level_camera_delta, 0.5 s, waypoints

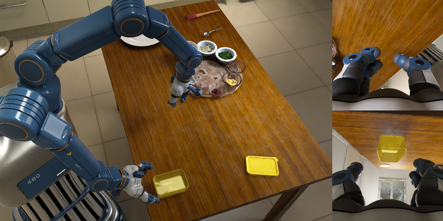R -50 1000 462, 69 70 21, -30 0 95, 95, tips 0 -60 116, 15 58 118, -15 58 118. L 50 967 811, -18 98 -10, -52 -18 -83, 22, tips 0 23 115, 15 -22 117, -15 -22 117. Camera 1851, 0 79 62, 100 -1 0

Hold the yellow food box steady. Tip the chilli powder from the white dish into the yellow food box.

R507503507t500500500i500500500m500500500 L509504621514407492492t500497501i500504501m500504501
